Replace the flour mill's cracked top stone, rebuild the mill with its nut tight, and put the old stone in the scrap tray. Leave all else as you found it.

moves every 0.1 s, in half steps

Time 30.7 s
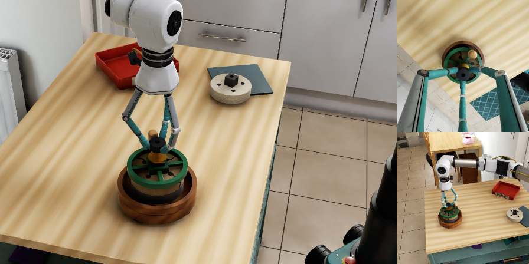C537 R485695494500600500596500527030t500480698i518512699m481510699e527624574

R504498498500336500500i484487494
R504498498500338500500
R503500500500338500500t500514496i481486493m521490493
R504500501500338500500t500516495i479484491m523488491
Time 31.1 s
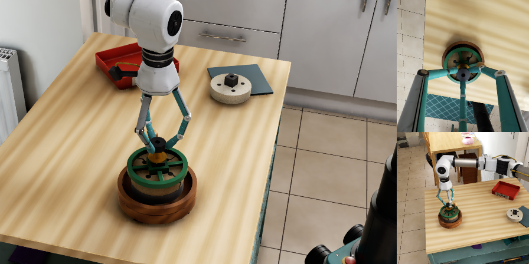C537 R485694494500600500552500586029t500480698i518512699m481511699e527623574

R504498501500336500500t500518494i477483490m526487490
R504498501500336500500
R506498499500336500500
R504498501500336500500
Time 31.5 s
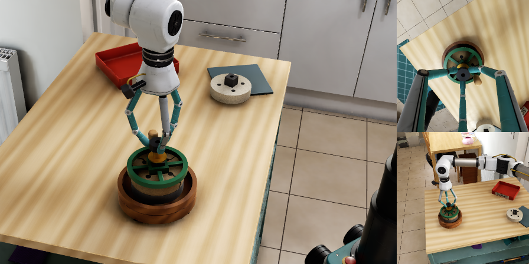C537 R485694494500600500458500591029t500480698i518511699m482510699e526622574

R503498500500336500500
R503498500500336500500
R503498500500336500500
R504498501500336500500
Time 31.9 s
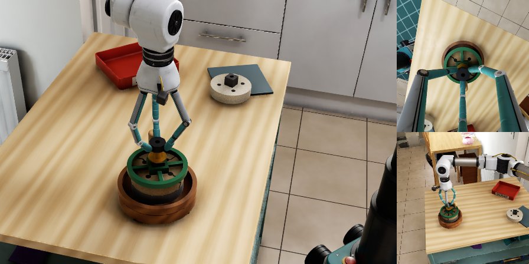C537 R485694494500600500404500527029t500480698i518511699m482510698e526621574

R504498501500336500500
R503498500500338500500
R503498500500346500500
R504498498500384500500
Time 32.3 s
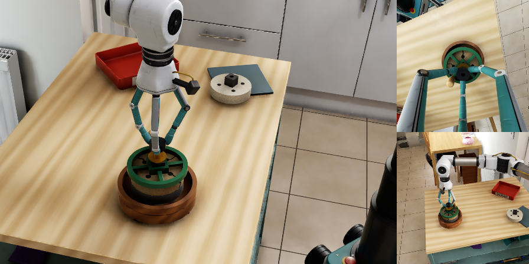C537 R485694495500600500415500447029t500480698i519510699m482510698e526620575

hold
hold
R506500499
hold
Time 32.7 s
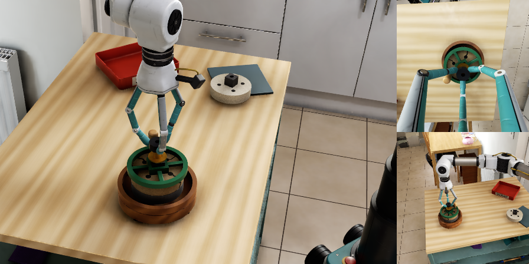C537 R485694494500600500428500431029t500480698i519510699m482510698e526619575

hold
R506500499500502500500t500514496i481488493m519491493
R506500499500508500500t500505499i494496498m506497498
R506500499500512500500t500499500i501500500m499500500
R504500498500524500500t500499500i501500500m499500500
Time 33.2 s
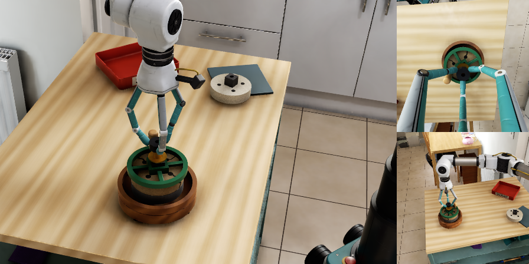C537 R485694495500600500426500433031t500478699i520511699m481511699e526619575

R504500498500562500500t500498500i501501500m499500500
R504500498500606500500t500498500i501501500m498501500
R506500499500642500500t500496500i503503500m496502500
R506500499500658500500t500495500i503502500m495502500
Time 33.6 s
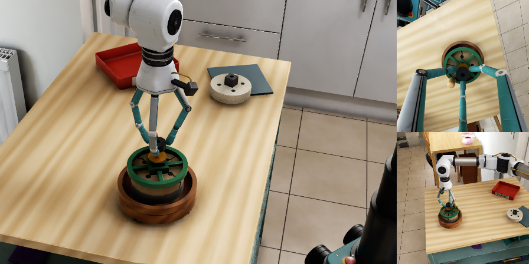C537 R485694494500600500405500470038t500475699i522512699m478513699e526620575

R506498499500666500500i503502500
R504498498500668500500
R504500498500668500500
R504500498500668500500
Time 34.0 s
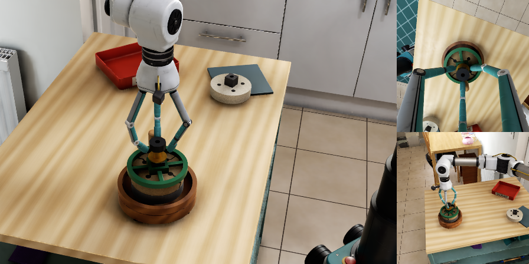C537 R485694494500600500411500545045t500471699i525514699m475514699e526621574

R504500498500668500500
R503500500500670500500
R503500500500670500500
R503500500500670500500m500500501
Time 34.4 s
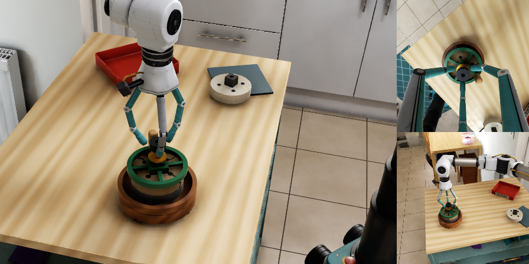C537 R485694494500600500490500599045t500471699i525514699m475514699e526622574

R503500500500670500500
R503500500500670500500
R504500501502668501500
R504500501502660501500
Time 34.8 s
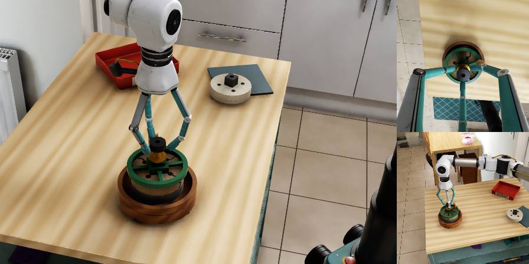C537 R485694494500600500571500570045t500471699i525514699m475514700e527623574

R504500501500620500500
hold
hold
hold
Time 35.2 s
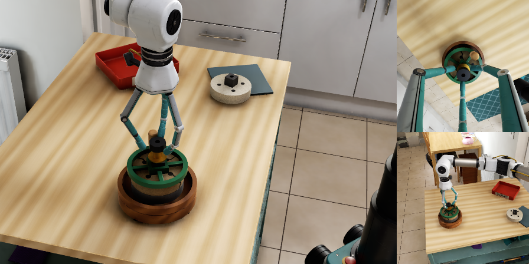C537 R485694494500600500596500526045t500471699i525514699m475514700e527624574

hold
hold
R506500499502496501500t500502501i498499501m503499500
R506500499502492501500t500507501i493496501m508496500
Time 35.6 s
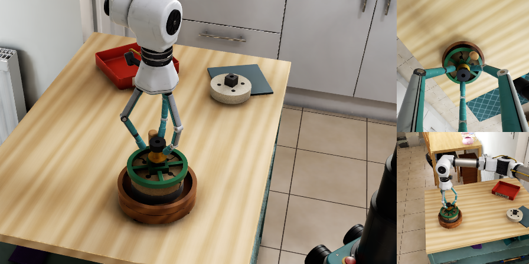C537 R485694494500600500597500526042t500472700i524514700m476513700e527624574

R506500499502488501500t500511500i490495500m510495500
R504498498500478500500t500506499i492496498m508495498
R504498498500438500500t500510496i485492494m516491494
R504498498500396500500t500517493i477486490m525486489
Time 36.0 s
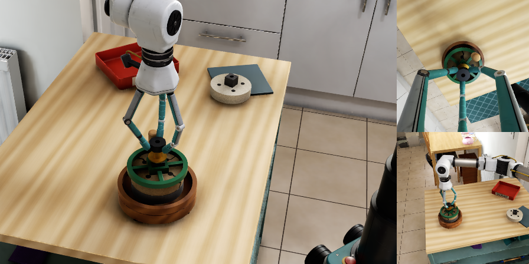C537 R485694494500600500590500543030t500480699i518512699m480510700e527623574

R504498498500360500500t500518494i476484490m527487489
R506496499500344500500t500516494
R506496499500336500500
R506496499500334500500
